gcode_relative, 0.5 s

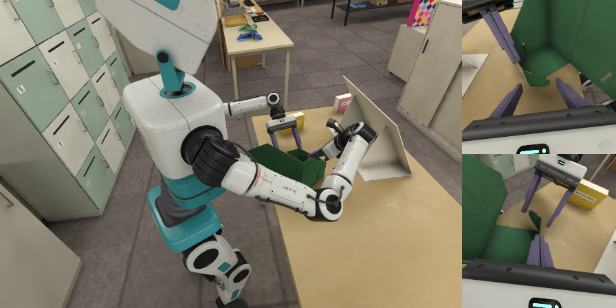R 518 -114 76, -10 64 -76, 98 18 2, 1. L 485 -23 43, -19 -71 -68, -96 26 -1, 90. Base. Camera -99 -632 776, 33 69 -65, 85 -51 -11

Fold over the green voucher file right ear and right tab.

T1 G91 G1 X0.0 Y0.0 Z0.0 A0.0 B0.0 C0.0 S0.0
T2 G91 G1 X4.5 Y-4.2 Z-0.4 A-0.1 B0.0 C-4.9 S53.6
